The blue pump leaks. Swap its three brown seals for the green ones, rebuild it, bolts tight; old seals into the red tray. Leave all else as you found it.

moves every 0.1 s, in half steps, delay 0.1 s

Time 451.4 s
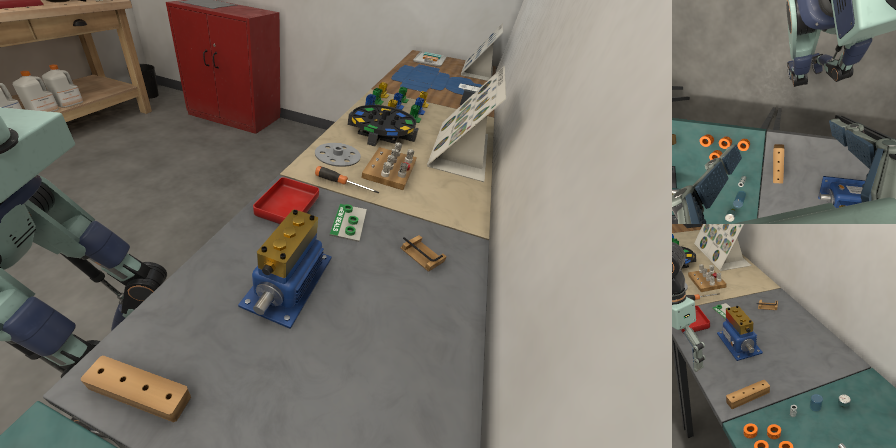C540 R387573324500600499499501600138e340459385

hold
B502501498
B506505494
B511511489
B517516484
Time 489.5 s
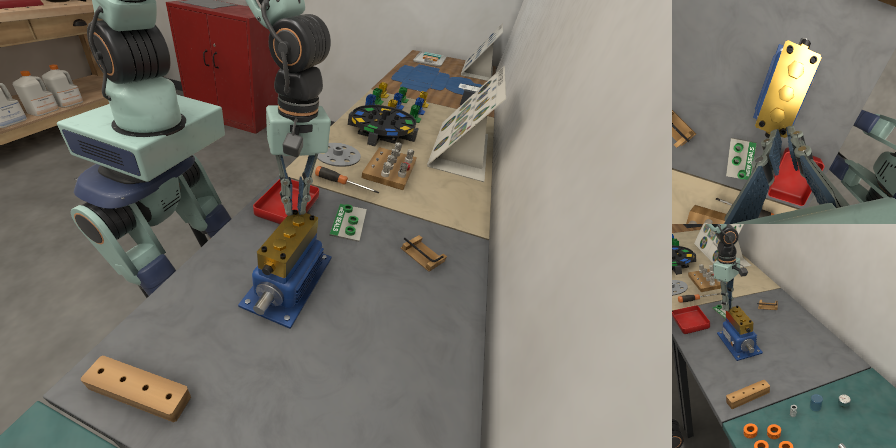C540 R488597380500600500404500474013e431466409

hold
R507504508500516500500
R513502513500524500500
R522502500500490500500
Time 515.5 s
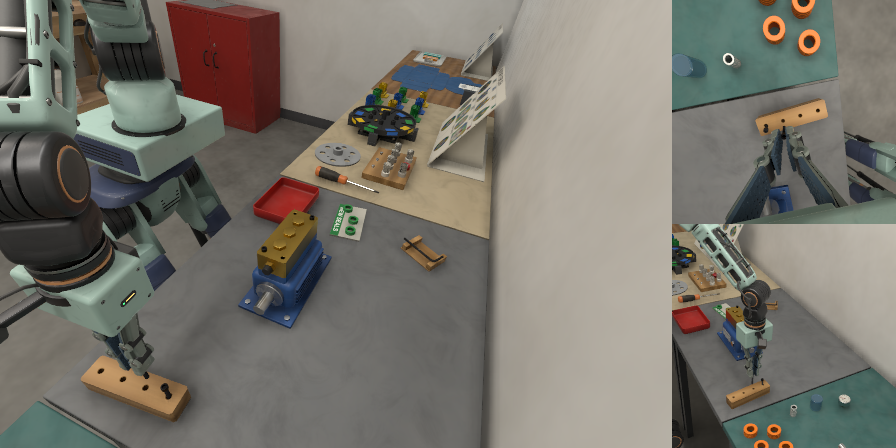C540 R442610306500600500405500530009e425484372

hold
hold
R497506490
R495512484
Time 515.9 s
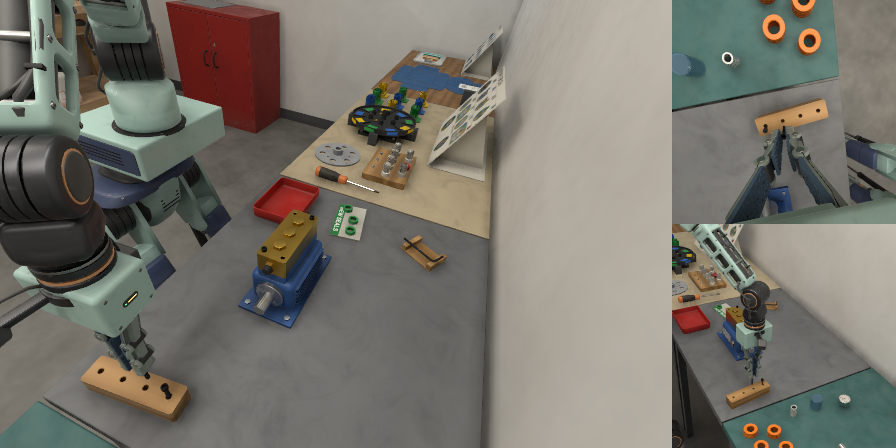C540 R442610306500600500405500530009e425484372

R497518488
R500520496
R500524500
R500530500
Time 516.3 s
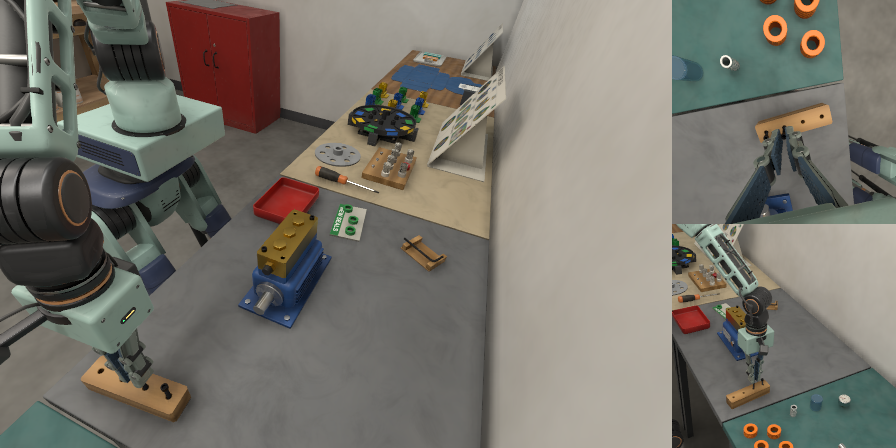C540 R441614304500600500405500530009e425487369

R500526500
R500518500
R500508500
R500502500
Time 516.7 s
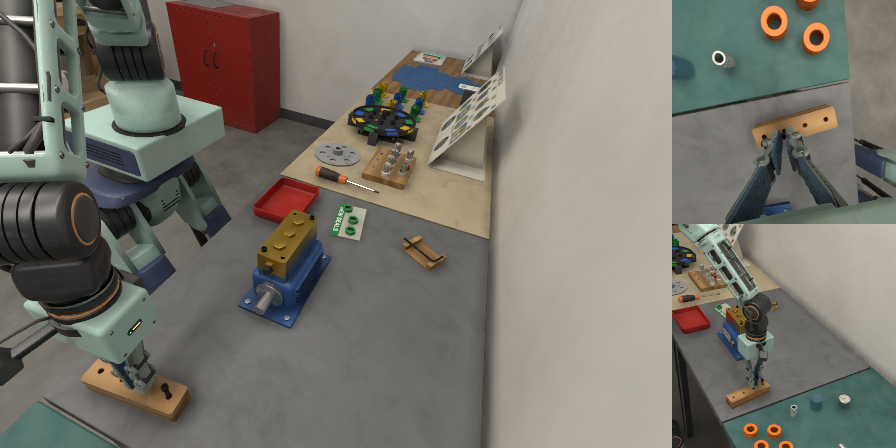C540 R441619304500600500405500530009e426489367

R500502500
hold
R500502500500500500504
hold
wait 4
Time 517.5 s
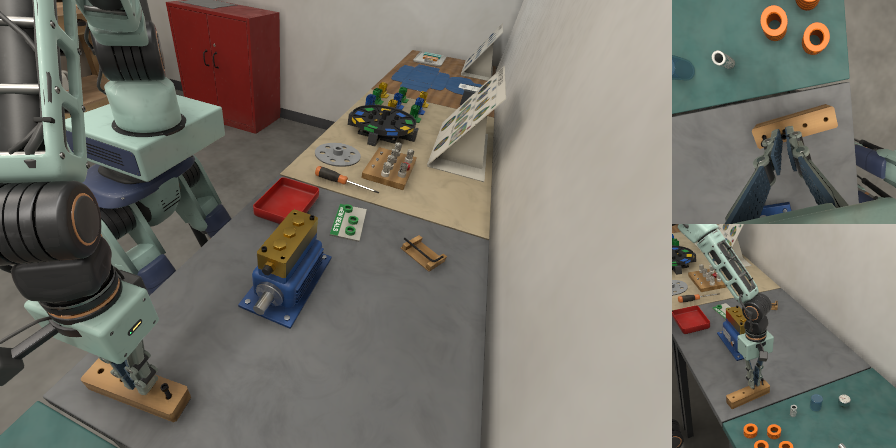C540 R441619304500600500405500530012e426490367

R500498500
R500490500
R502478502500502500500
R511464515500506500500
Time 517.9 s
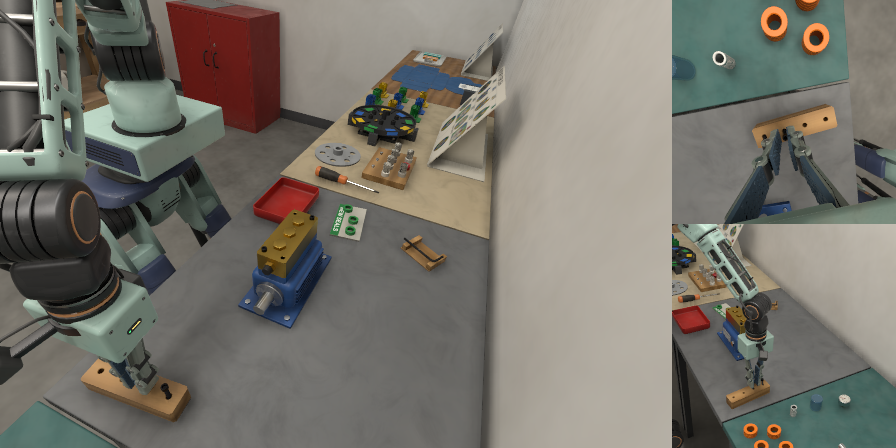C540 R441619304500600500405500530013e426489367

R524454532500512500500
R542446553500522500500
R555446570500528500500
R560448578500530500500
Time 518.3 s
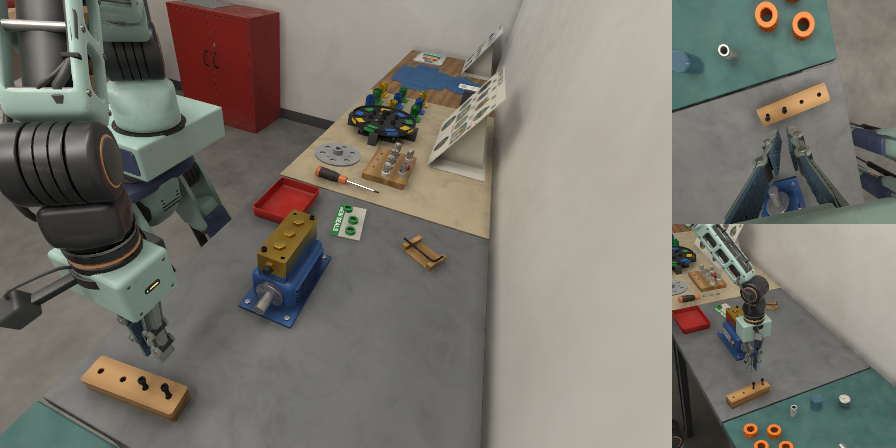C540 R448607312500600500409500542013e427482375

R560450578502532500500
R562452578502532500500
R562454576502532502500
R564462580502532502500
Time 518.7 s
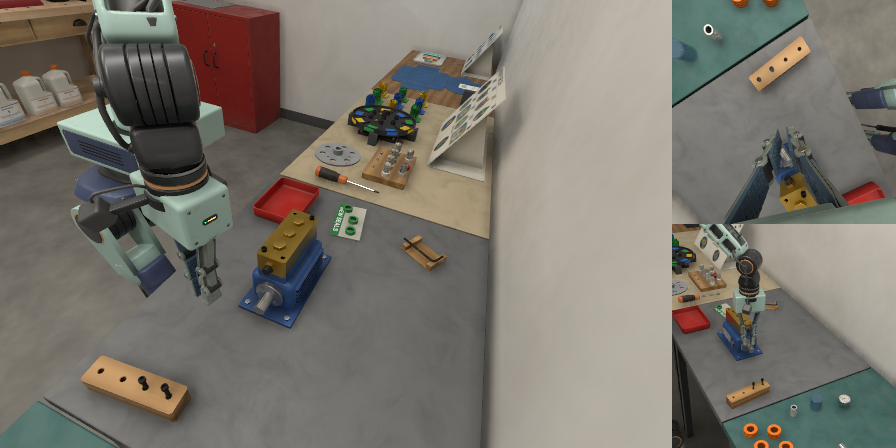C540 R462596330500600499422501563013e430473391

R564476582502532500500e516484555
R562488580502534500500
R559496574500532500500
R544506555500524500500
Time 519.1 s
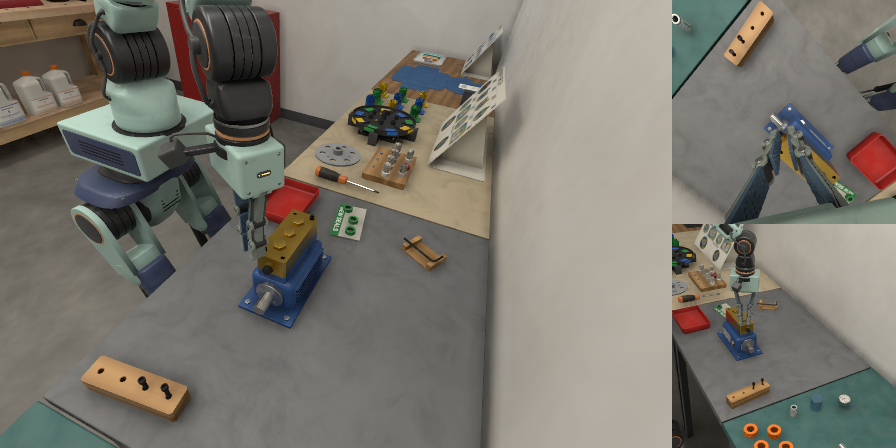C540 R474592345500600500438501578013e433469403

R529510536502514500500
R513506517502506500500
hold
R500500500
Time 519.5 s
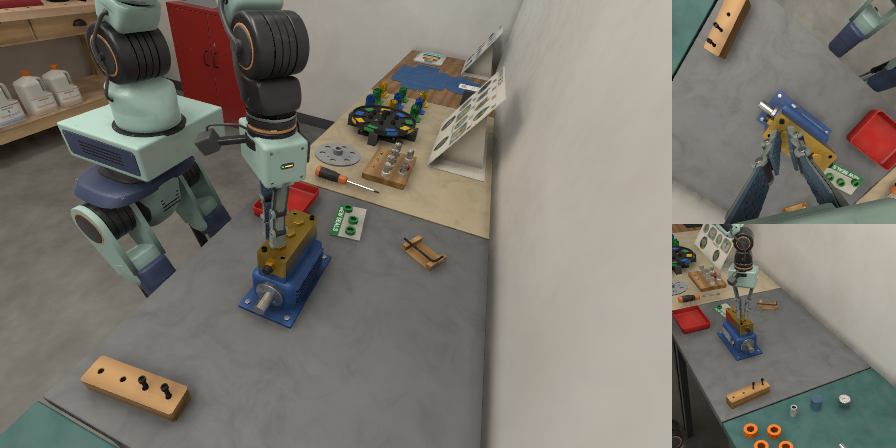C540 R482593354500600499448500585013e436469407

hold
hold
R485506491
R473512486
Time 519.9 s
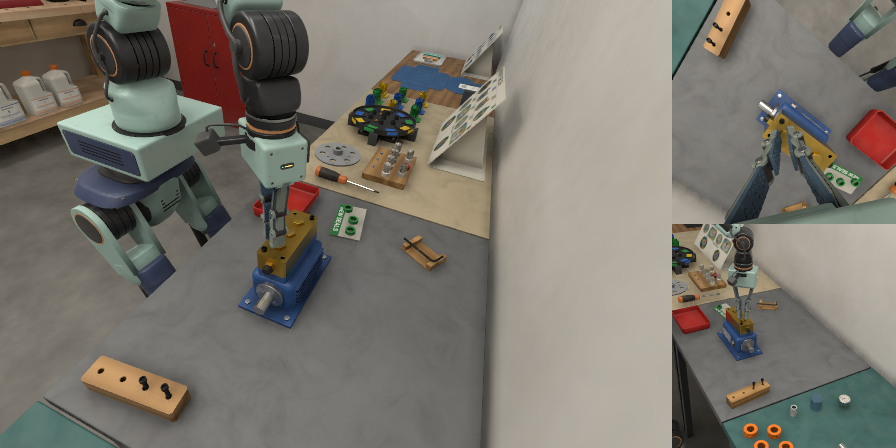C540 R481593354500600500448500585013e436469407

R479518489
R494520494500504500500
R506516496500516500500
R511506491500522500500
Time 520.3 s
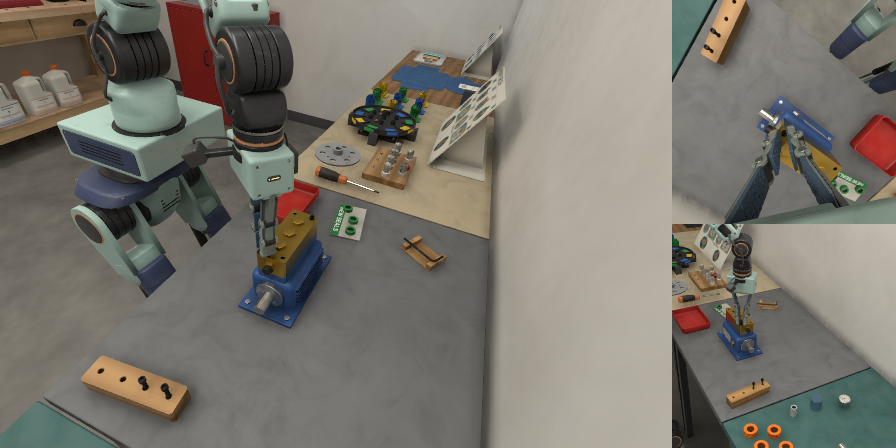C540 R478597352500600500450500587013e436470405

R502502476500488500500
R491502465498458498500
R477502482496492498500
R472504506496534498500
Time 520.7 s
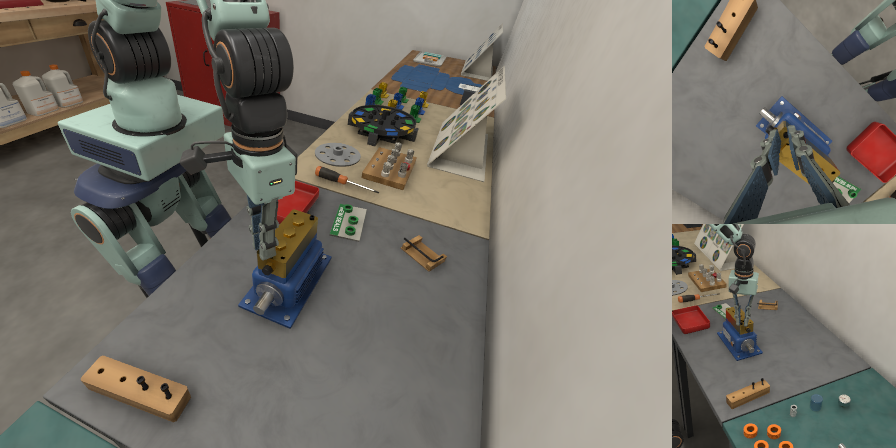C540 R476597350499600501442499582014e436471402

R494504530498508500500
R513502535498466500500
R525502518502490502500
R528502496504530502500
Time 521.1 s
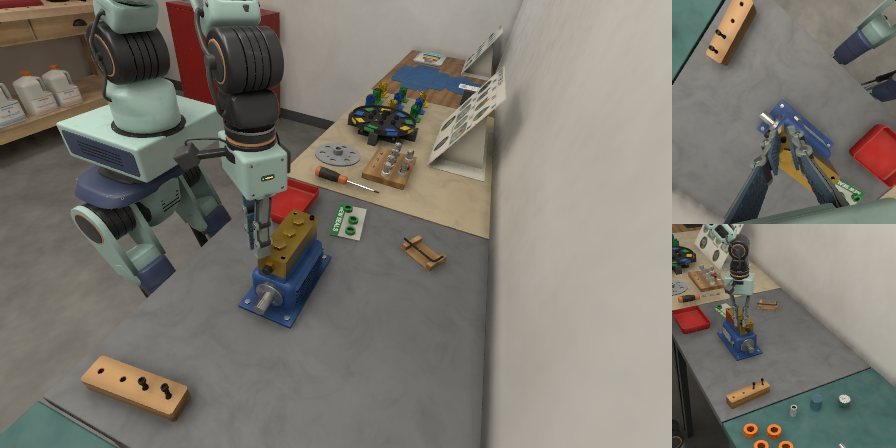C540 R475597351501600498444502583015e434469405

R510502471502506500500
R489502463502466498500
R476502480498492498500
R472502504496532500500
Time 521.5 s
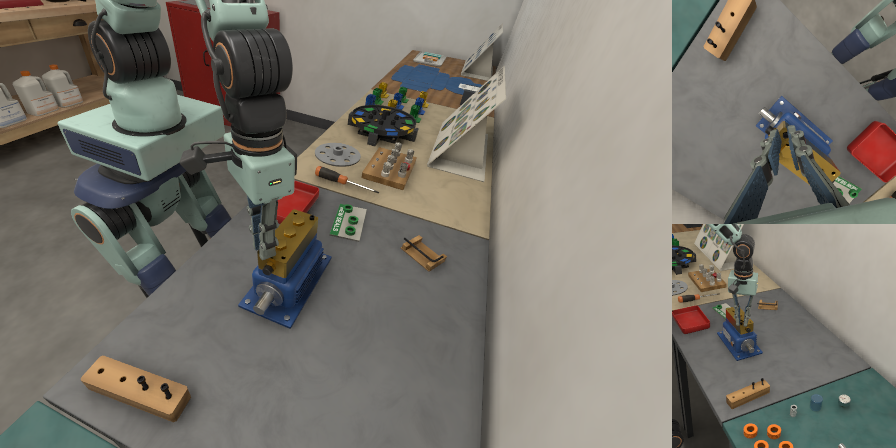C540 R477597350500600502442499582015e436471402

R490502529498508500500
R513502535500466500500
R523502518502492502500
R524502494504532502500
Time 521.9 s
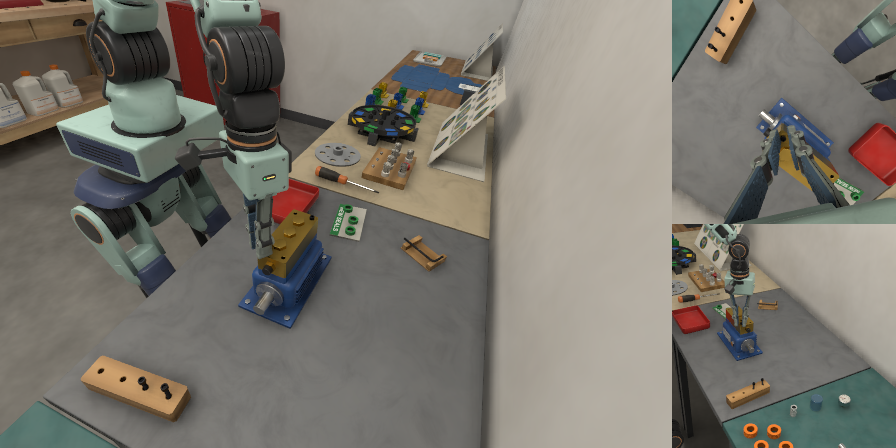C540 R477597352501600499443502582014e434469405

R508502469502504502500
R489502461500466500500
R476502480498492498500
R474502506496532498500
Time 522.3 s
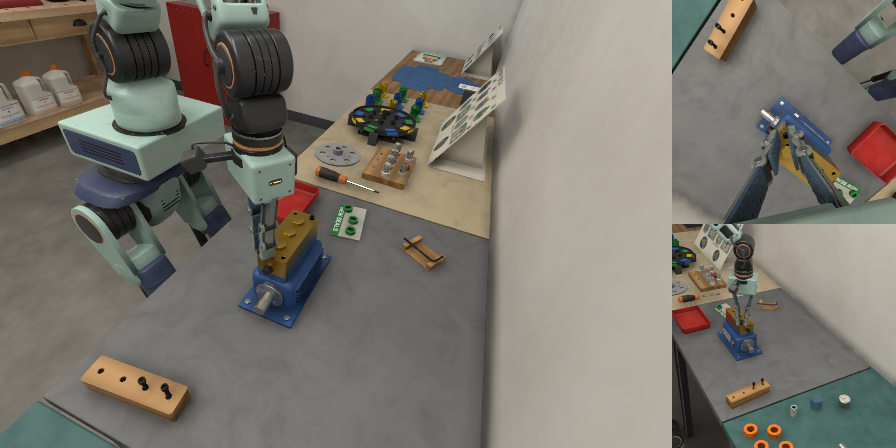C540 R477597350500600501443499582015e436471402

R492502529498506500500
R513502535498466500500
R523502516502492502500e518504505
R524502494504530502500
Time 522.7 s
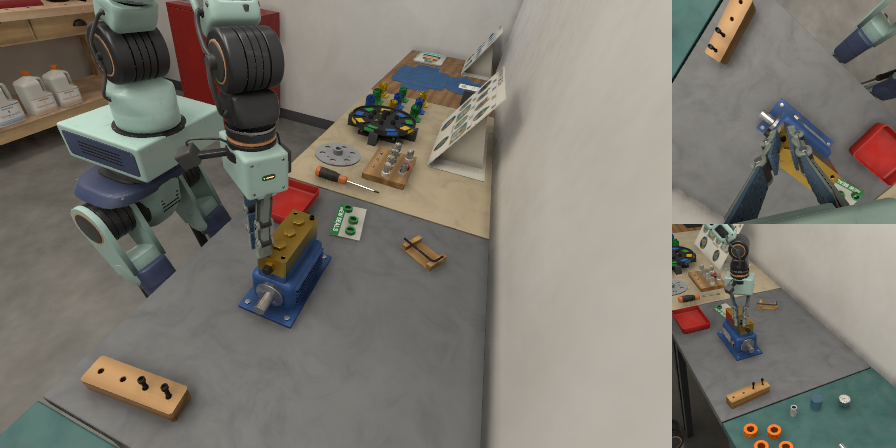C540 R477597352501600498444502582014e433469405

R508502469502504502500
R489502461500466500500
R476502480498492498500
R474502506496534498500
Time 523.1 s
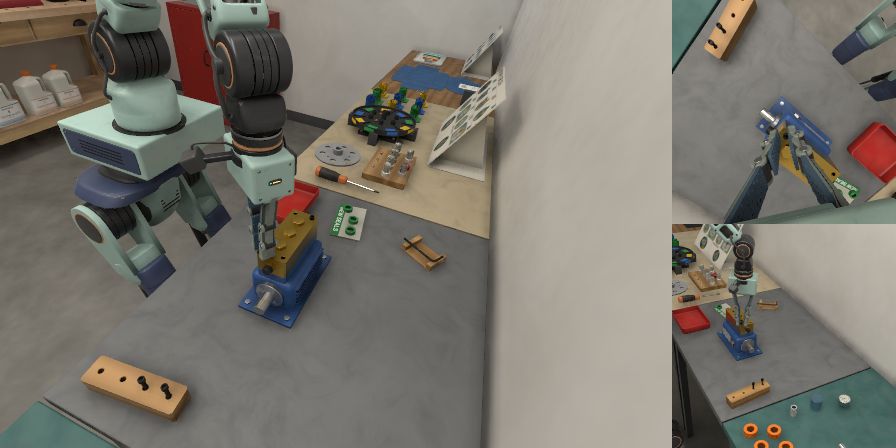C540 R477597351499600501443499582015e437470403

R492502529498506500500
R513502535500466500500
R523502516502492502500
R524502492502530502500
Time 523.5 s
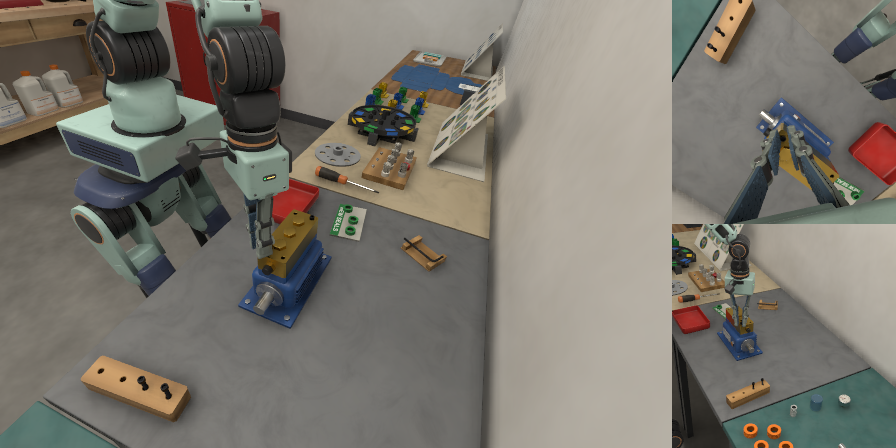C540 R477597352501600499443502582014e434469405

R506502470502506502500
R489502463502466500500
R476502480498492498500
R474502506496532498500
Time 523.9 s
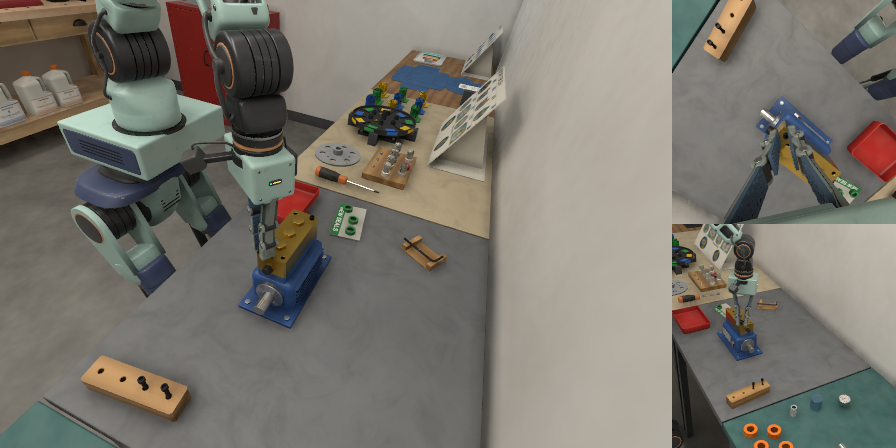C540 R477597350499600502443498582015e436471402

R492502529498506500500
R511502537498460500500
R511502535502460502500
hold
